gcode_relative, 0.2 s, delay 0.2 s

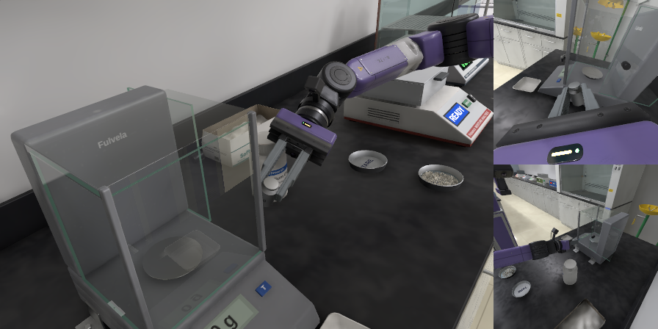R 749 420 140, -12 93 -35, 89 26 38, 28. Camera 413 818 486, 60 -62 -50, -75 -66 -8

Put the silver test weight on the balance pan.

G91 G1 X4.1 Y3.9 Z2.1 A2.1 B5.1 C-5.1 S0.4
